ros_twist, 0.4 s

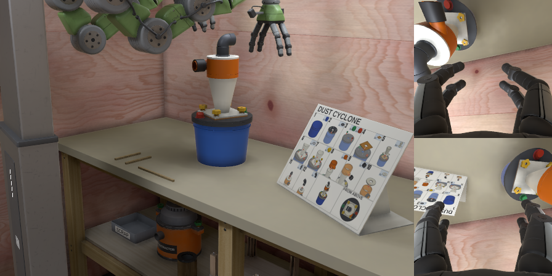R 648 -197 437, 2 1 -100, -3 100 1, 126, tips 18 -75 147, 18 74 146, -18 74 147, -18 -74 147. L 620 181 499, 27 -4 -96, 8 100 -2, 64, tips 18 40 147, 18 -40 146, -18 -40 146, -18 40 146. Base. Camera -430 -1506 594, 52 81 -27, 84 -53 0

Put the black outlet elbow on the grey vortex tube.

right_twist: {linear: {x: 0.001, y: -0.001, z: -0.001}, angular: {x: 0.00, y: 0.00, z: 0.00}}
right_gripper: {position: 0.126}
right_thumb: {thumb_x: 0.000, thumb_y: 0.000, thumb_z: 0.000}
right_index: {index_x: 0.000, index_y: 0.000, index_z: 0.000}
right_middle: {middle_x: 0.000, middle_y: 0.000, middle_z: 0.000}
right_ring: {ring_x: 0.000, ring_y: 0.000, ring_z: 0.000}
left_twist: {linear: {x: 0.001, y: 0.003, z: -0.001}, angular: {x: 0.02, y: -0.01, z: 0.01}}
left_gripper: {position: 0.064}
left_thumb: {thumb_x: 0.000, thumb_y: 0.000, thumb_z: 0.000}
left_index: {index_x: 0.000, index_y: 0.000, index_z: 0.000}
left_middle: {middle_x: 0.000, middle_y: 0.000, middle_z: 0.000}
left_ring: {ring_x: 0.000, ring_y: 0.000, ring_z: 0.000}
cmd_vel: {linear: {x: 0.000, y: 0.000}, angular: {z: 0.000}}
